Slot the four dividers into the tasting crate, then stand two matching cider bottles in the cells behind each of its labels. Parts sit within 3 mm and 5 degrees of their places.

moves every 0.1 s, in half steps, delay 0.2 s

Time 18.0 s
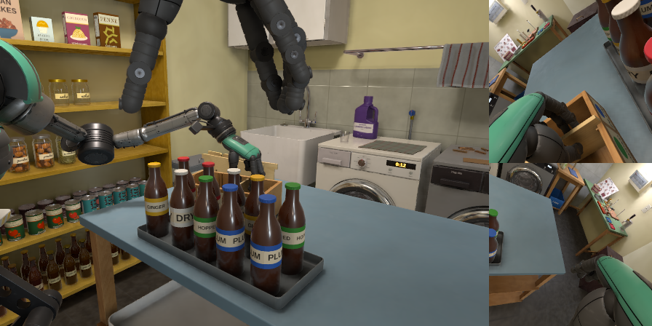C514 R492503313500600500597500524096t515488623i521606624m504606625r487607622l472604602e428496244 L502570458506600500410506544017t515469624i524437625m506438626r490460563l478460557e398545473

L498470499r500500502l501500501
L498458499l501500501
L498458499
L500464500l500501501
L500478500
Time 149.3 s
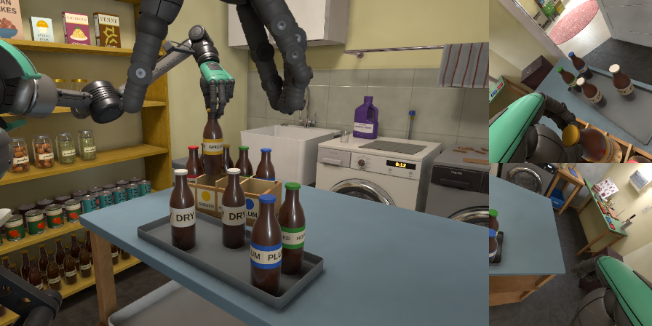C514 R493503313500600500597500524096t515488623i521606624m504606625r487607622l472604602e428496244 L481524466500600500454500589017t515470624i524437625m506439625r490457556l478459551e401517484

L498532499
L497550501
L497568501
L497574501
L498570499
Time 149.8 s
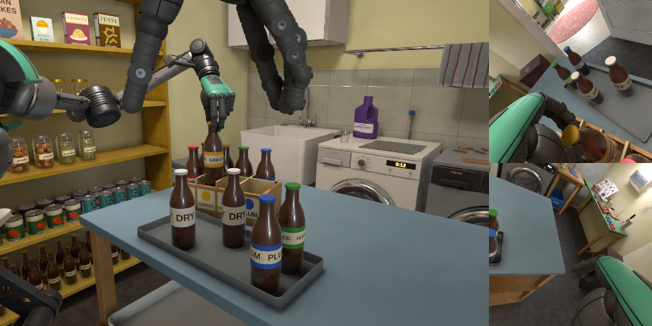C514 R493503313500600500597500524096t515488623i521606624m504606625r487607622l472604602e428496244 L481536466500600500454500589017t515470624i524437625m506439625r490457556l478459551e397521484

L498550499
L498532499
L498516499
L498508499
L498502499
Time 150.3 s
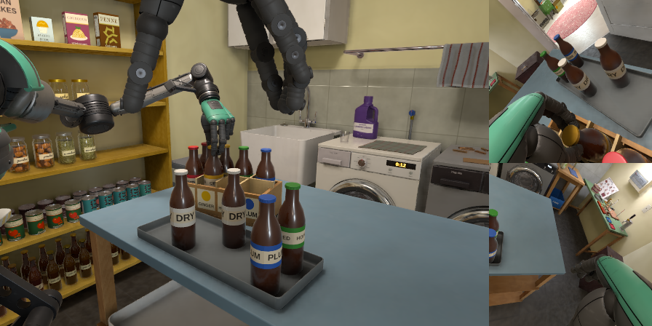C514 R493503313500600500597500524096t515488623i521606624m504606625r487607622l472604602e428496244 L480549466500600500454500589017t515470624i524437625m506439625r490457556l478459551e393525485

L500502500
hold
hold
L499498497
hold
Lt499503500i500496500m500496500
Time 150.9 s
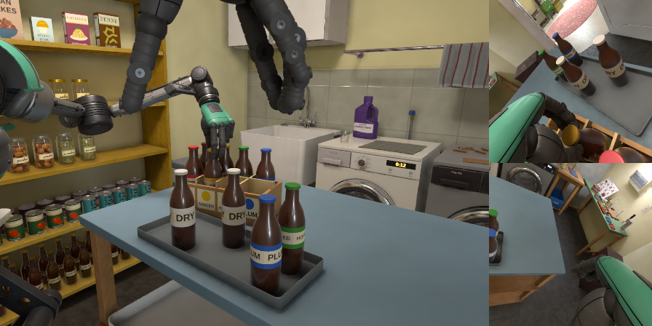C514 R492503313500600500597500524096t515488623i521606624m504606625r487607622l472604602e428496244 L480550466500600500454500589017t515470624i524437625m506439625r490457556l478459551e393526485

Lt498512500m501496499
Lt498513500i499496499
Lt499514500i499496499m501496499
L500502500t499510500i499495500m500495500
Lt500502500i499493501m498494501
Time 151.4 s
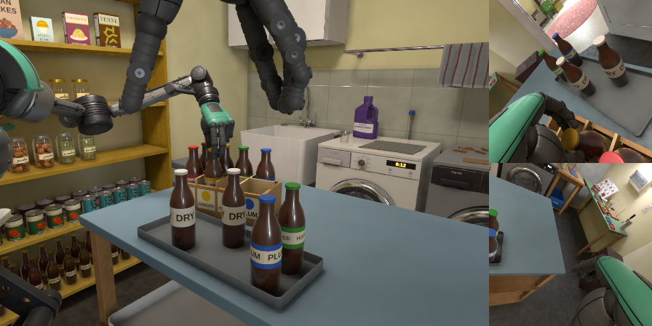C514 R492503313500600500597500524096t515488623i521606624m504606625r487607622l472604602e428496244 L480550466500600500454500589034t513483624i523433625m507435624r490457556l478459551e393526485

Lt500497500i499493501m498494501
Li499494500m498494501
Li499497500m498494501
hold
hold
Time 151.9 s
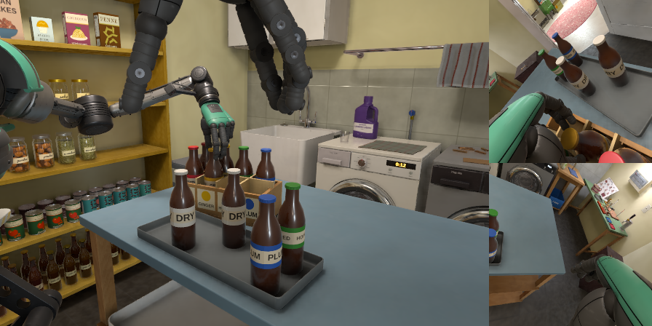C514 R492503313500600500597500524096t515488623i521606624m504606625r487607622l472604602e428496244 L480550466500600500454500589043t513483624i521424625m505426625r490457556l478459551e393526485

Lm500499500
hold
Lt502497500i503502500m502503500r500502510l501502509
L499498502i503501500m502502500l501502508
L500496504t502491499i502503499m502504499r500501507l500501506
Lt501499500i500501500m501501500r500500503l500500502
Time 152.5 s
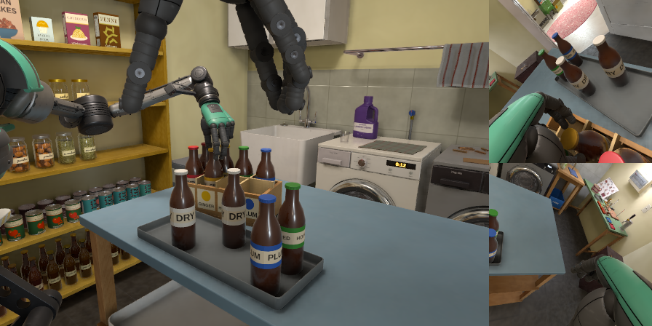C514 R492503313500600500597500524096t515488623i521606624m504606625r487607622l472604602e428496244 L480550466500600500454500589040t515481624i524425625m506426626r490460565l479461558e393526485

L502496501t501493499i500504499m500504499r499500500l500500499
Lt500502500i500501500m500500501r500500501l500500501e497492503
Lt500497500i500502500m500502500
Lt500504501i500499501m500499500r500500501
Lt500500501i500501501m500503500
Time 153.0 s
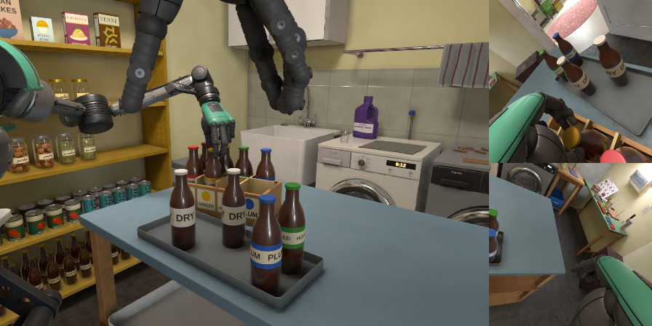C514 R492503313500600500597500524096t515488623i521606624m504606625r487607622l472604602e428496244 L481549466500600500454500589033t515476624i524428625m506428625r490459566l478461560e393525485

Lt500497500i500504500m500505500
Li500506500
Lt500495500i500506500m500505500
Li500505500m500505500
Lt500502500i500506500m500505500
Li500506500m500505500
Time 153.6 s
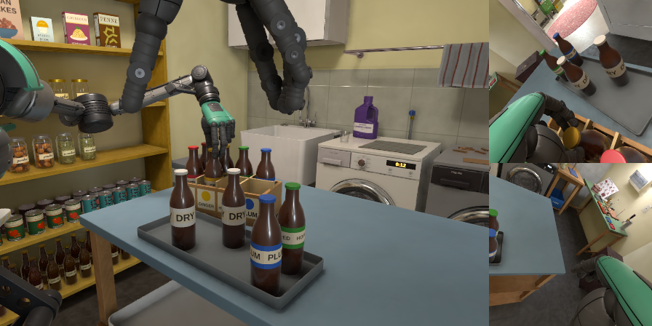C514 R492503313500600500597500524096t515488623i521606624m504606625r487607622l472604602e428496244 L481549467500600500454500589024t515474624i524434626m506435625r490460566l478461560e393525485

Li500506500m500505500
Li500506500m500505500
Li500501499m500506499
Lt500498500i500502499m500501499
Lt501490498i499504498m500502498r500500499l501500499
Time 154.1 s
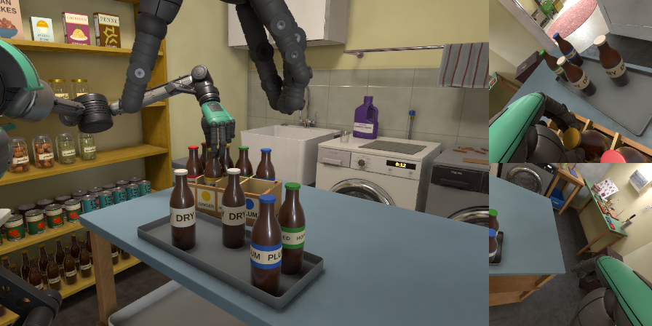C514 R492503313500600500597500524096t515488623i521606624m504606625r487607622l472604602e428496244 L481549466500600500454500589021t515477624i524441626m506441626r490460566l478461560e393525485

Lt501484497i499507498m500504498r500500497l501500497
Lm500506498
Li498508498r500500497
Lt501489497i498509497m499507497r500500497l501500498
Ll501500498
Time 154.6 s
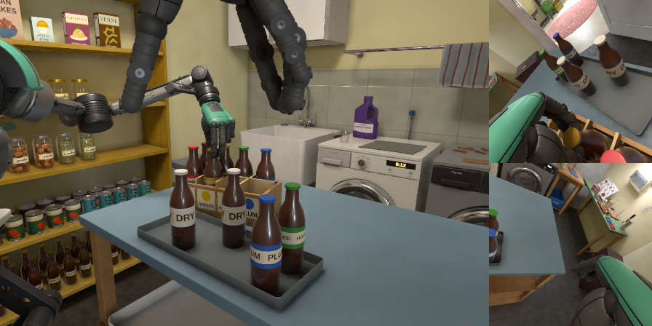C514 R492503313500600500597500524096t515488623i521606624m504606625r487607622l472604602e428496244 L481549466500600500454500589018t515474624i524440626m507441625r490460563l479460557e393525485

Lt501488497m499506497r500500497l500500498
Lr500500497l500500498
hold
L498494499m500505498r500499497l500499498
L498490499
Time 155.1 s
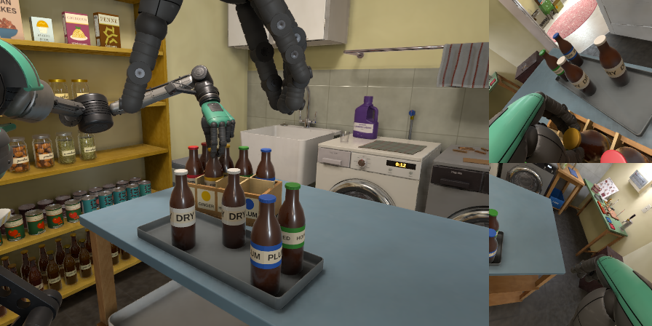C514 R492503313500600500597500524096t515488623i521606624m504606625r487607622l472604602e428496244 L481549466500600500454500589018t515475624i524441625m506442625r490460559l479460554e393525485

L498490499t501486497l500499498
L499490497t502484496i498509497m500506497r500499499
Lt502482496i498510497m500507497r500499499l500499499
L499496497t502482495m500508496l500499499
L499500497i498511496r499499499
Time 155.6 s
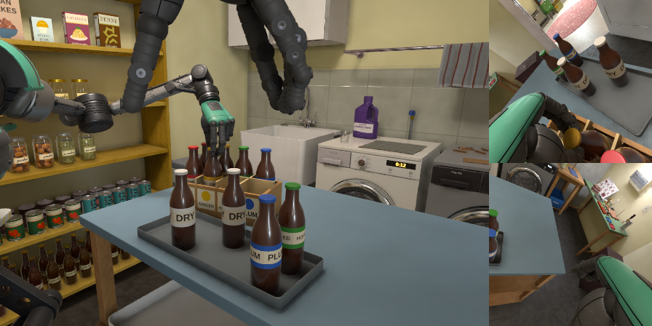C514 R493503313500600500597500524096t515488623i521606624m504606625r487607622l472604602e428496244 L480548466500600500454500589018t515474624i524441626m506442625r490458557l478459552e393524485

L499502497502500501500m499508496r499499499
hold
hold
L498494499
L498490499
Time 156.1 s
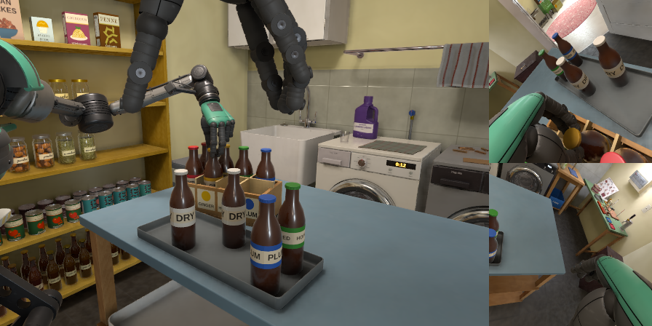C514 R492503313500600500597500524096t515488623i521606624m504606625r487607622l472604602e428496244 L480549466500600501454499589017t515474624i524441626m506442625r490457556l478458551e393525485

hold
L499492497
L499496497
L499498497
L498500499
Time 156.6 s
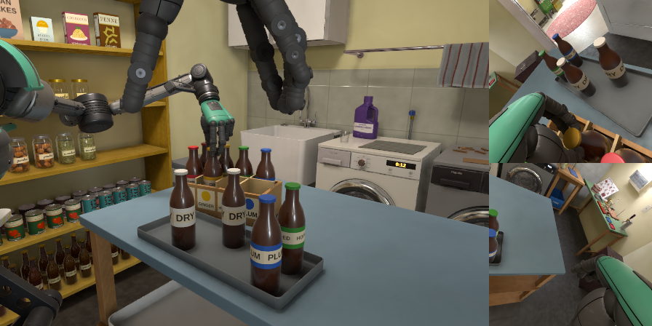C514 R493503313500600500597500524096t515488623i521606624m504606625r487607622l472604602e428496244 L480548466500600501454499589017t515474624i524441626m506442625r490457556l478458551e393524485

L498502499
hold
hold
L499494497
L499490497
hold
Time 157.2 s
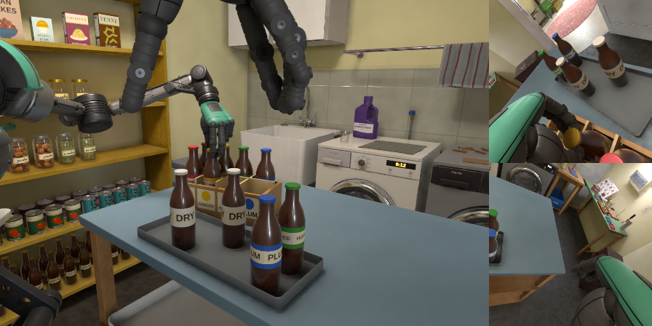C514 R492503313500600500597500524096t515488623i521606624m504606625r487607622l472604602e428496244 L480549466500600501454499589017t515474624i524441626m506442625r490457556l478458551e393525485

hold
hold
hold
L501500498
L501502498
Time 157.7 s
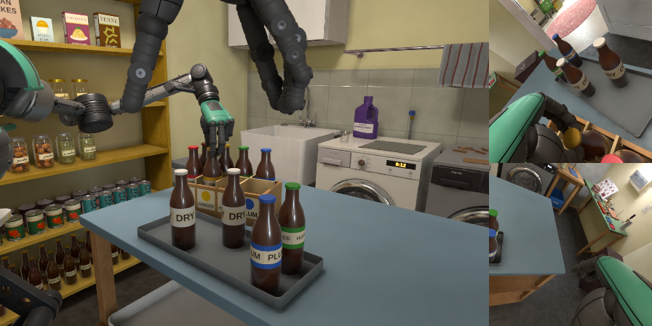C514 R492503313500600500597500524096t515488623i521606624m504606625r487607622l472604602e428496244 L480548465500600501454499589017t515474624i524441626m506442625r490457556l478458551e393524485

hold
hold
Lt498505500i500496500m500496500r500499500
Lt497512500m501496500
Lt497513500i499496500
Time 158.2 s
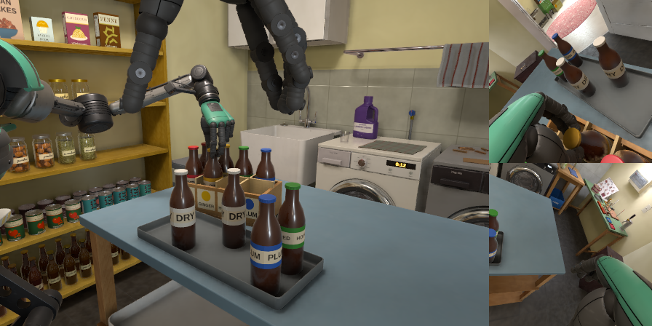C514 R492503313500600500597500524096t515488623i521606624m504606625r487607622l472604602e428496244 L480549465500600501454499589021t514476624i524440626m506441625r490457556l478458551e393525485

Lt498512499i499496500m501496499
Lt500502500i499496500m499496500
Lt500497500i499496500m498496499
Lt500495500i499496499m498495500
Li499496499m499495500
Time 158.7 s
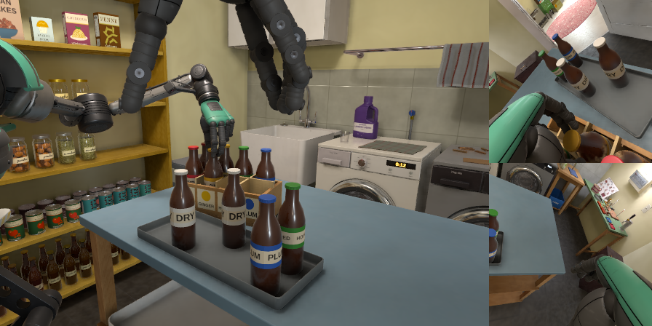C514 R492503313500600500597500524096t515488623i521606624m504606625r487607622l472604602e428496244 L480549465500600501454499589036t512486624i522434626m506435624r490457556l478458551e393525485

Lt500498500i499495500m499494501
Li499493501m499494501
Li500493501m499494501
Lm500495500
L500498500t503500500i503498499m502497500r500502507l501502506
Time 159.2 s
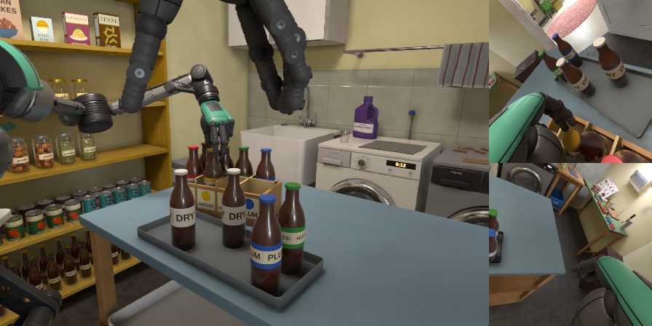C514 R492503313500600500597500524096t515488623i521606624m504606625r487607622l472604602e428496244 L480549465500600501454499589041t512482624i521426626m504427625r490457556l478458551e393525485

L500482500i502500500
L501464496m502500500r500502506
L513452477
L526452454500498500500r500500502l500500502
L541468430500494500500r500500502
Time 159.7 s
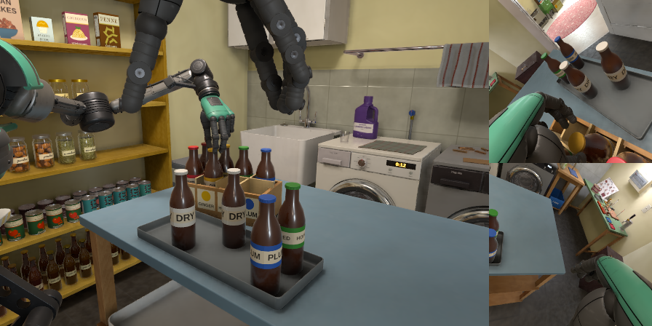C514 R492503313500600500597500524096t515488623i521606624m504606625r487607622l472604602e428496244 L482542462500600501454499589043t515482624i523424626m506424625r490459563l479460557e396523484

L549484414500494500500r500500502
L554494407498494499500l500500501
L554496407498494499500r500501501
L554498407500492500500
L556498408501492498500l501501501
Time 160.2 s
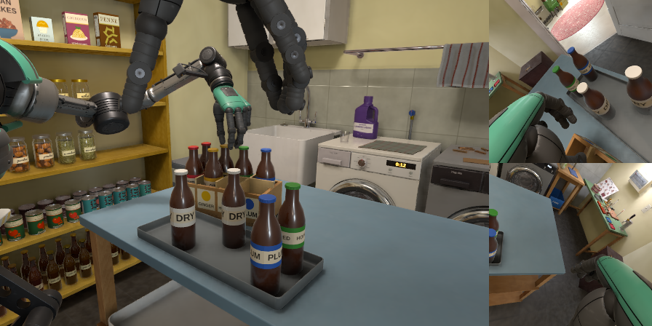C514 R492503313500600500597500524096t515488623i521606624m504606625r487607622l472604602e428496244 L495538440499600500449499586043t515482624i523424626m506424625r490460565l478460559e410524477

L556500408499494497500
L554500407498494499500e554490454
L554498407498494499500
L554498407501492498500
L556500408501492498500
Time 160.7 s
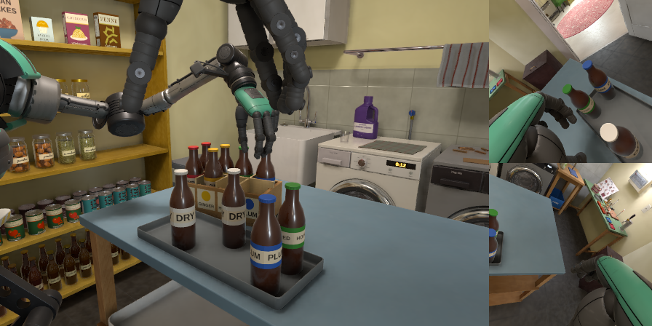C514 R492503313500600500597500524096t515488623i521606624m504606625r487607622l472604602e428495244 L509538416499600500444500583043t515482624i523424626m506424625r490460566l479461560e425522465

L555500410499494497500
L551498414499494497500
L542502426500494500500
L529510451
L515520478499498497500
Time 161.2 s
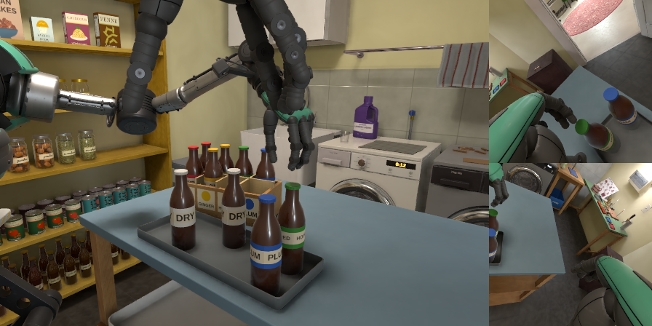C514 R492503313500600500597500524096t515488623i521606624m504606625r487607622l472604602e428495244 L522539394499600500439499580043t515482624i523424626m506424625r490460566l479461560e437518447

L505516493
hold
L499500502500500500500
hold
hold
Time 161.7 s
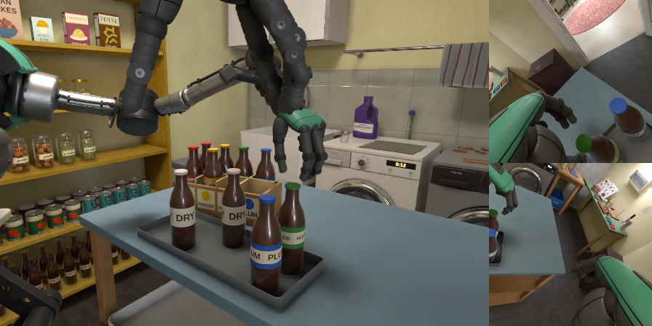C514 R492503313500600500597500524096t515488623i521606624m504606625r487607622l472604602e428495244 L523541392500600500439500579043t515482624i523424626m506424625r490460566l479461560e438519445

L500510500
L499522502
L499532502
L499536502
L500536500
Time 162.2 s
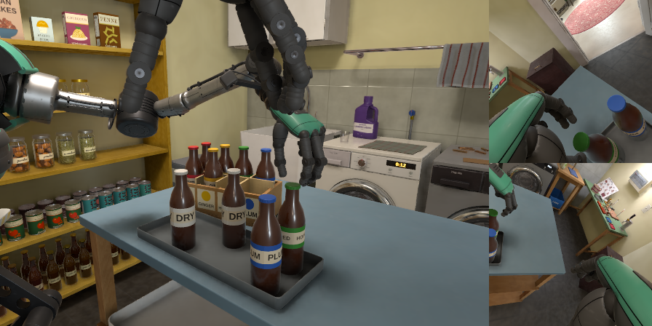C514 R492503313500600500597500524096t515488623i521606624m504606625r487607622l472604602e428495244 L523546392500600500439500579043t515482624i523424626m506424625r490460566l479461560e437521445

L500532500
L500516500
L499506502
hold
hold
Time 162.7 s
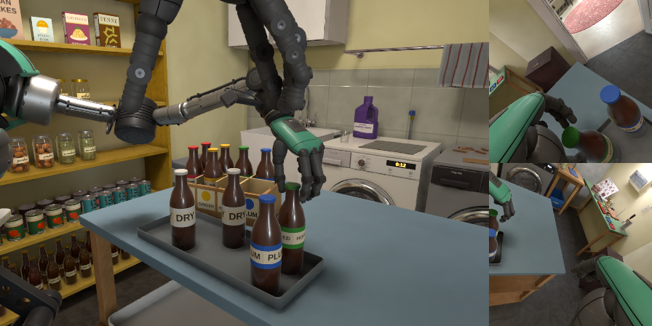C514 R492503313500600500597500524096t515488623i521606624m504606625r487607622l472604602e428495244 L523551392500600500439500579043t515482624i523424626m506424625r490460566l479461560e436524445

Lt500498500i500504499m500502500
Lt500495500i500506499m500505500
Li500505500
Li500504500m500505500
Lt500497500i500504500m500505500
Lt500497500i500505500m500505500
Lt500497500m500505500
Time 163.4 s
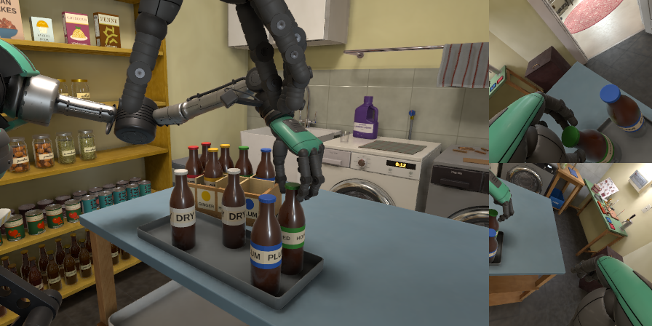C514 R492503313500600500597500524096t515488623i521606624m504606625r487607622l472604602e428495244 L523551392500600500439500579033t515478624i523430625m506430625r490460566l479461560e436524445

Lt500497500i500504500m500505500
Lt500497500i500504500m500505500
Lt500496500i500504500m500505500
Lt500499500i500504500m500505500
Lt500501500i501500500m500505500
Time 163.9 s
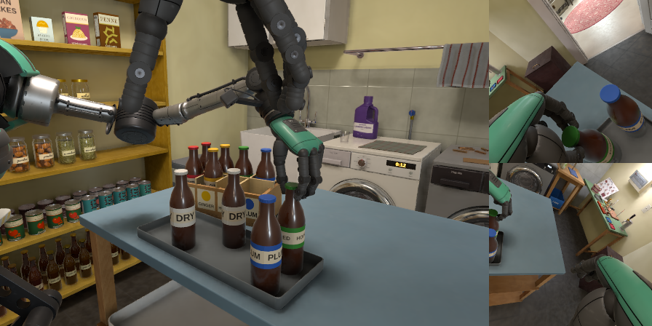C514 R492503313500600500597500524096t515488623i521606624m504606625r487607622l472604602e428495244 L523551393500600500439500579021t515474624i523437625m506438625r490460566l479461560e436524445

Lt500498500i500501500m500501500
Lt500490498i500503499m500502498r500500499l500499499
Lt501484496i499507498m500504497r500500497l500500497
Lt501488497i499505498l501500497
Lt501487497i499506498m499505498r500500497l501500497
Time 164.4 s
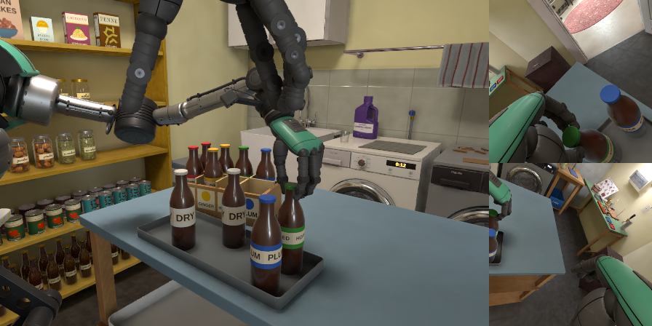C514 R492503313500600500597500524096t515488623i521606624m504606625r487607622l472604602e428495244 L523551393500600500439500579018t515472624i524438625m507440625r490460564l479461558e436524445

Lt501488497r500500497l501499497
Li499507498
Lt501487497m500505498r500500497l500500498
Lr500499497l500500498
L500496500m500506498l500500498
L500480500t501486496i498508498r500499498l500499498
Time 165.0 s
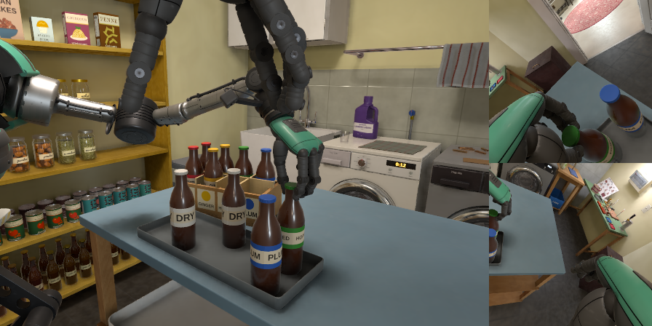C514 R492503313500600500597500524096t515488623i521606624m504606625r487607622l472604602e428495244 L523551392500600500439500579018t515472624i524438625m506441625r490460560l479460554e436524445

L500456500r500499498
L498422499t501484495i498509497m500507497l500499499
L496396500t502483494i499510496r500499499l500499499e513444499
L492384510t502481494i499512496m500509496r500499499e510438502
L488386521500502500500l500499499e507440503
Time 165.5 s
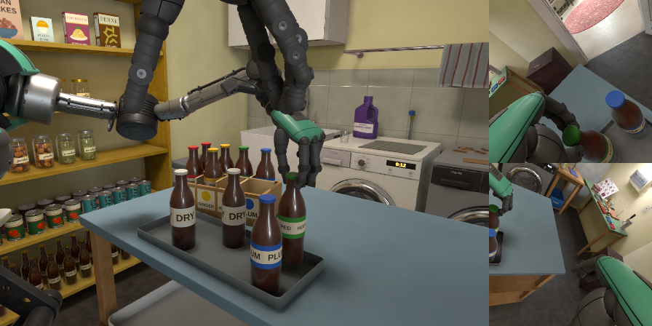C514 R493503313500600500597500524096t515488623i521606624m504606625r487607622l472604602e428496244 L523538393500600500439500579017t515471624i523438625m506441625r490459557l478459552e438518445

L482394536r499499499e501448509
L477402551500504500500e493454519
L468418569500506500500e486464533
L460436583500506500500
L457454593499506502500
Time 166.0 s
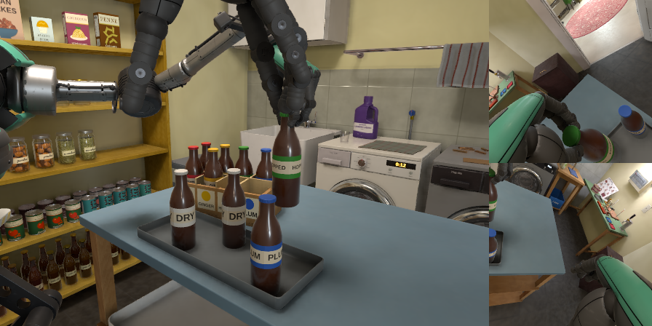C514 R493503313500600500597500524096t515488623i521606624m504606625r487607622l472604602e428495244 L519514401501600500441501581017t515471624i525439625m507441625r490458556l478458551e438505449

L457468599502508501500
L456482601502508501500
L453492602500508500500
L453496602499508502500
L454498600501508503500
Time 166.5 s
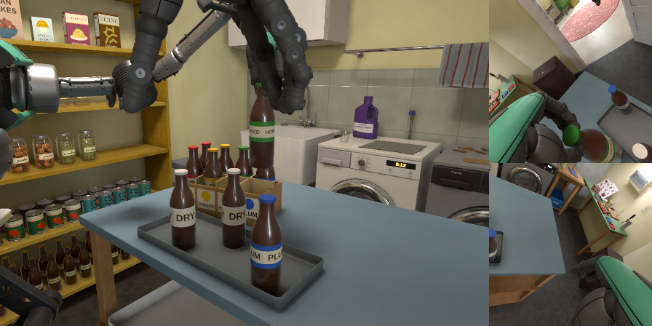C514 R493503313500600500597500524096t515488623i521606624m504606625r487607622l472604602e428496244 L507505429501600500447501584017t515471624i525439625m507441625r490458556l478458551e430505463

L458498591502508501500
L464500580502506501500e467498532
L471508566499504502500e471498527
L475516555499504502500
L481532540
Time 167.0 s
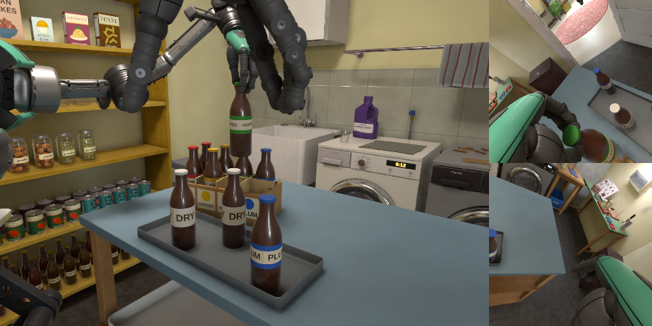C514 R492503313500600500597500524096t515488623i521606624m504606625r487607622l472604602e428496244 L497506452500600500452500587017t515471624i525439625m507441625r490458556l478458551e421506472

L487540529502502501500
L492542516
L495536507
L498520499
hold
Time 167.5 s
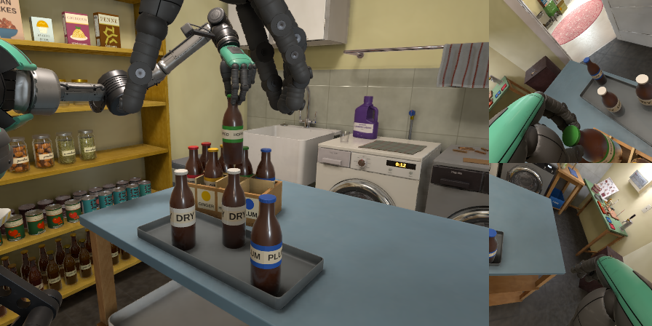C514 R493503313500600500597500524096t515488623i521606624m504606625r487607622l472604602e428495244 L494516459500600500453500588017t515471624i525439625m507441625r490458556l478458551e416511476

hold
L500498500
hold
L500504500
L501508498
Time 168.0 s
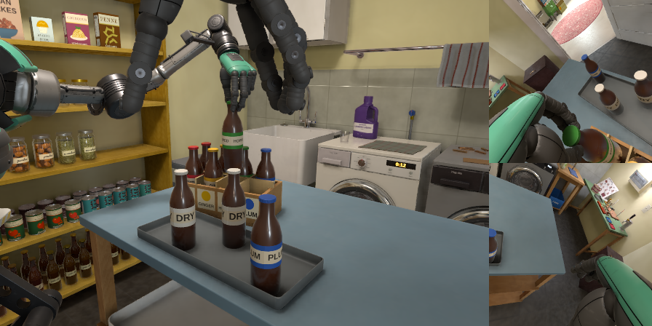C514 R493503313500600500597500524096t515488623i521606624m504606625r487607622l472604602e428495244 L494518459500600500453500588017t515471624i525439625m507441625r490458556l478458551e416512476

L500514500
L500514500
L500514500t503481494i497512496r500499500
L501514498
L501514498498500499500
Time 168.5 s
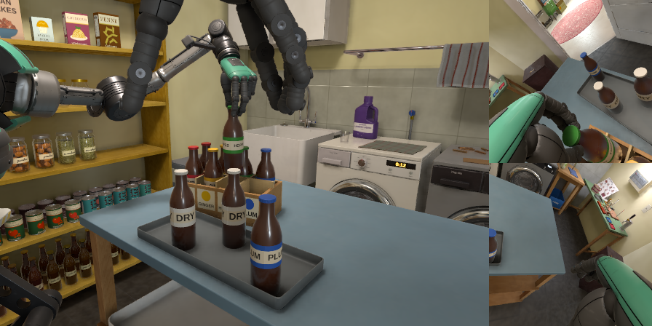C514 R493503313500600500597500524096t515488623i521606624m504606625r487607622l472604602e428495244 L495522459500600500453500588017t515472624i524439625m507441625r490458556l478458551e415514476

L500516500
L500522500
L498532499
L498550499
L498568499
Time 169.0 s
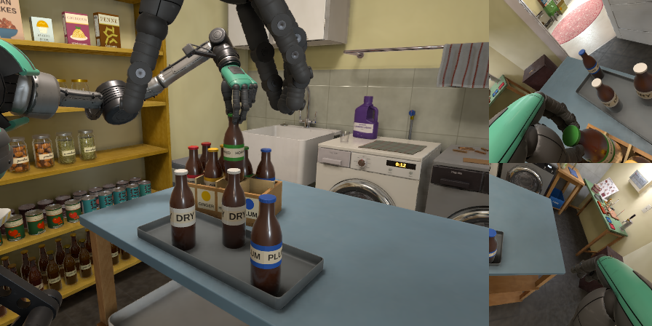C514 R493503313500600500597500524096t515488623i521606624m504606625r487607622l472604602e428495244 L495528458500600499453501588017t516472624i524438626m506441625r490457556l478458551e413517477

L497576501
L497570501
L498552499
L500532500
L500516500
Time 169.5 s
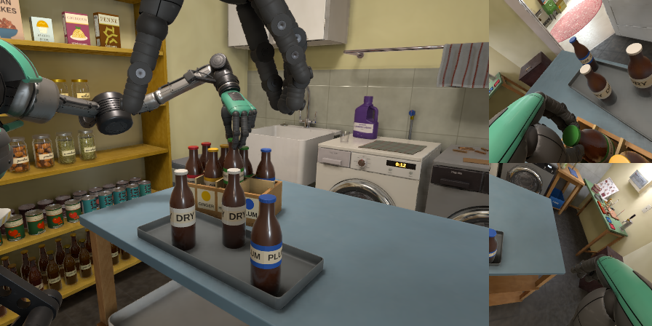C514 R493503313500600500597500524096t515488623i521606624m504606625r487607622l472604602e428495244 L495545459500600499453501588017t516472624i524438626m506441625r490457556l478458551e408526477

L498510499
L498506499
L498502499
hold
Lt501481495m499508497
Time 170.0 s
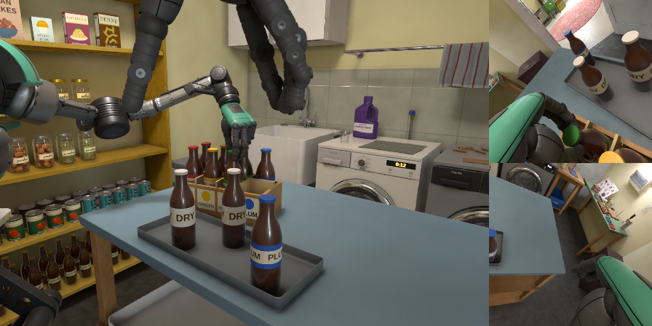C514 R493503313500600500597500524096t515488623i521606624m504606625r487607622l472604602e428495244 L495550459500600499453501588017t516472624i524438626m506441625r490457556l478458551e408527477

L500496500
hold
Lt498502500i500496500m501496500
Lt497510500
Li499496500m502496500
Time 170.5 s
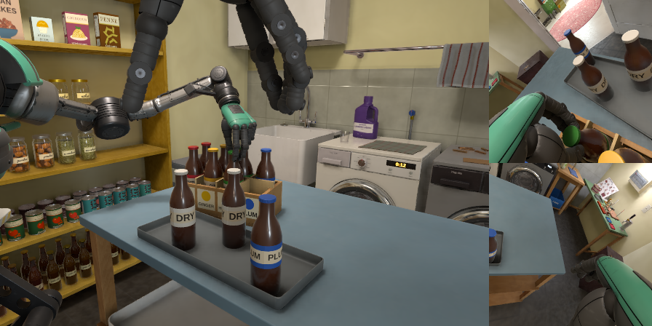C514 R493503313500600500597500524096t515488623i521606624m504606625r487607622l472604602e428495244 L495550459500600499453501588018t516472625i523438626m506441625r490457556l478458551e408527477

Lt498510499i499496499m502496499
L498504499i500496499m502496499
Lt499501500i501495500m500496499
Li501493501m499496499
Li499493501m498495500
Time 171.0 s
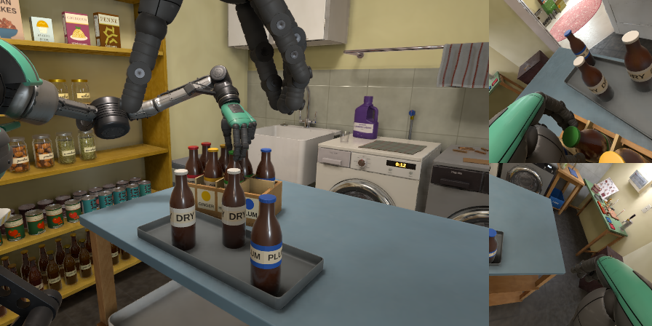C514 R492503313500600500597500524096t515488623i521606624m504606625r487607622l472604602e428495244 L495550459500600499453501588036t513483624i523431625m508434624r490457556l478458551e408527477

Lm498494501
Li498497500m498493501
Lm498494501
hold
hold
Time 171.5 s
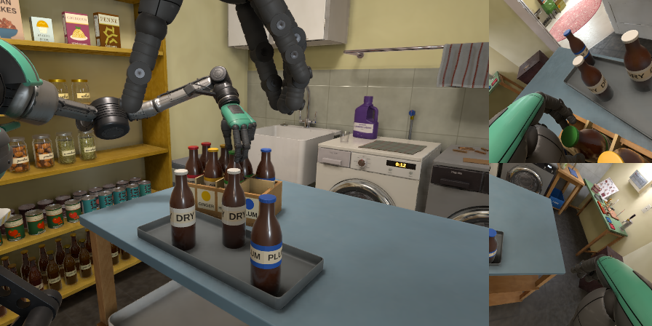C514 R492503313500600500597500524096t515488623i521606624m504606625r487607622l472604602e428495244 L495550459500600499453501588042t512482624i522424626m506427625r490457556l478458551e408527477

L500480500t503500500i502500500m501500500r500502507l501502506e500486504
L501462496
L505448476501498498500t502500500
L508450450500496500500m501500500
L514464422500496500500r500500502l500500502
